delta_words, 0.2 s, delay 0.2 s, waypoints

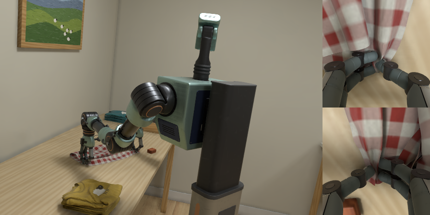R -84 632 1758, 0 100 1, -77 0 64, 4, tips 0 -11 143, 12 10 144, -12 10 144. L -318 632 1497, 0 100 0, 71 0 -70, 0, tips 0 7 143, 12 -6 144, -12 -7 144. Base. Camera 646, 2 19 98, 99 -12 0

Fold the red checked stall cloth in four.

R right 1 down 5 tipnear 1 cw 1 open 12t500493504i500506503m500506503 L down 4 away 1 ccw 1 open 1t500481489i500514494m500514494 B499501500
